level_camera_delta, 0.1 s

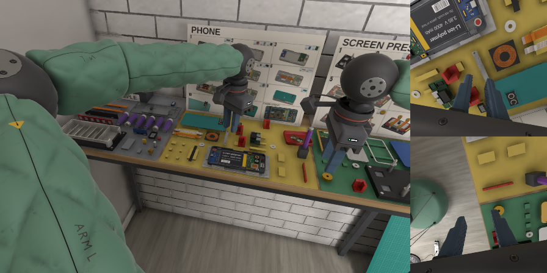R 303 386 410, 0 100 0, 22 0 98, 40. L 92 437 615, 0 100 -1, -65 1 76, 21. Camera 488, 2 62 79, 100 -3 0

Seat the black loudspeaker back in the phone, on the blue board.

R500500500 L521500536501463500500
